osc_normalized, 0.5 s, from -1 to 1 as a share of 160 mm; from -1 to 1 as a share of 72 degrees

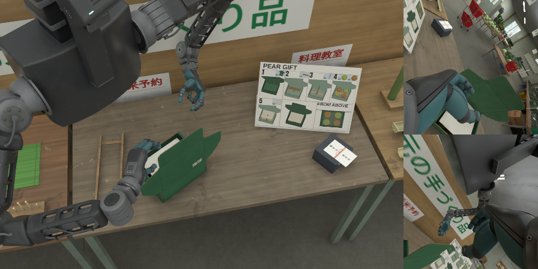R 273 3 1280, -11 75 -66, -61 47 64, 42, tips 15 18 124, 21 75 125, 4 76 125, -12 76 122. L 77 309 1102, 29 -93 -23, -80 -37 48, 42, tips 15 -18 125, 24 -75 126, 6 -75 125, -10 -40 66. Base. Camera 890 -323 2349, -44 37 -82, 69 73 -4

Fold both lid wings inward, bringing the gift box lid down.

[-0.091, -0.068, -0.302, -0.044, -0.091, 0.115, 0.12, 0.000, 0.000, 0.000, 0.000, 0.000, 0.000, 0.000, 0.000, 0.000, 0.000, 0.000, 0.000, 0.294, 0.105, 0.218, 0.064, -0.139, -0.128, 0.12, 0.000, 0.000, 0.000, 0.000, 0.000, 0.000, 0.000, 0.000, 0.000, 0.000, 0.000, 0.000, 0.000, 0.000, 0.000]
